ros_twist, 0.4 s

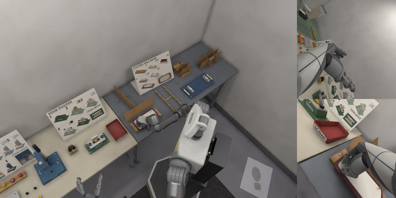R 474 -153 45, 0 1 -100, 99 -10 0, 12, tips 16 35 134, 27 62 135, 5 63 135, -12 47 60. L 508 452 487, 57 -81 17, -82 -57 2, 104, tips 9 10 133, 25 -112 135, 7 -113 135, -11 -113 131. Base. Camera 146 596 1735, 19 -51 -84, -91 -41 4

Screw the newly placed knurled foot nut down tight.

right_twist: {linear: {x: 0.001, y: 0.001, z: -0.002}, angular: {x: -0.02, y: 0.00, z: -0.96}}
right_gripper: {position: 0.000}
right_thumb: {thumb_x: -0.002, thumb_y: -0.006, thumb_z: 0.002}
right_index: {index_x: 0.001, index_y: 0.002, index_z: 0.002}
right_middle: {middle_x: 0.000, middle_y: 0.000, middle_z: 0.000}
right_ring: {ring_x: 0.000, ring_y: 0.000, ring_z: 0.000}
left_twist: {linear: {x: 0.000, y: 0.000, z: 0.000}, angular: {x: 0.00, y: 0.00, z: 0.00}}
left_gripper: {position: 0.104}
left_thumb: {thumb_x: 0.000, thumb_y: 0.000, thumb_z: 0.000}
left_index: {index_x: 0.000, index_y: 0.000, index_z: 0.000}
left_middle: {middle_x: 0.000, middle_y: 0.000, middle_z: 0.000}
left_ring: {ring_x: 0.000, ring_y: 0.000, ring_z: 0.000}
cmd_vel: {linear: {x: 0.000, y: 0.000}, angular: {z: 0.000}}
